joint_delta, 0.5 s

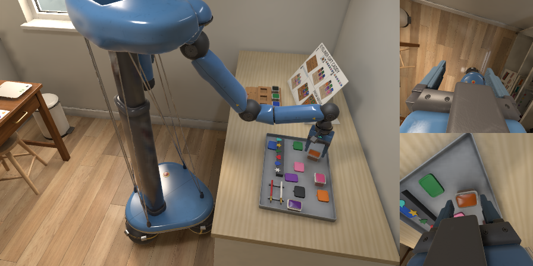R joints 52 34 69 0 -103 -70, 419 -650 893, 0 0 -100, 32 -95 0, 64. L joints 60 -6 137 0 -114 -16, 245 497 962, 14 25 -96, 70 -71 -8, 94. Torso joints 697. Base. Camera -569 -1019 1840, 48 57 -67, 76 -65 -1

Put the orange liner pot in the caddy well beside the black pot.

R500498480500522500500 B500500500
